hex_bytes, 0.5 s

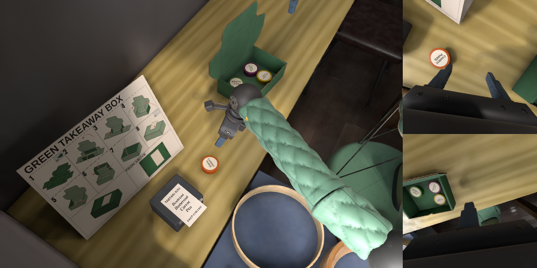R 332 754 1022, 0 100 0, 63 0 77, 0. L 70 888 569, -24 97 10, 36 0 93, 78. Camera 976, 0 84 54, 100 0 0

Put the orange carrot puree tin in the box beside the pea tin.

80680B801800800801FFC7B040785E8537ED6C249D
